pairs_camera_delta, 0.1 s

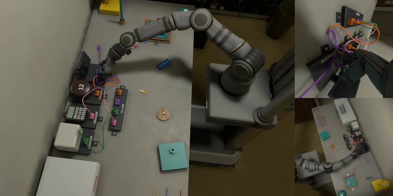R -234 -132 1162, -79 9 61, -10 96 -27, 0, tips 13 33 90, 17 44 91, 6 38 52. Base. Camera 1047, 4 -44 -90

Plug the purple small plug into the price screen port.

position x=+0 y=+0 z=+0 thumb thumb_x=+2 thumb_y=+8 thumb_z=-4 index index_x=+1 index_y=-8 index_z=-5 middle middle_x=+0 middle_y=+0 middle_z=+0 | base forward=+0 left=+0 turn_left=+0.0
